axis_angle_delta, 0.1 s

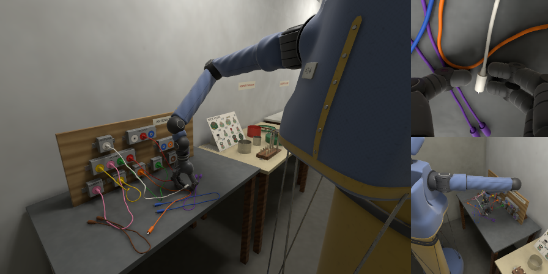R 483 -499 3, -4 -4 -100, 76 -65 -1, 21, tips 0 -23 158, 15 21 159, -15 21 160. Base. Camera 501 461 610, -13 -94 -31, -99 13 0

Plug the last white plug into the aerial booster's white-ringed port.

position: 0.6 0.9 -0.1; rotation: 0.31 0.56 0.77 0.1; gripper: 2.2; thumb: 0.0 -0.1 0.0; index: 0.0 0.0 0.1; middle: 0.0 0.0 0.0
base: 0.0 0.0 0.0
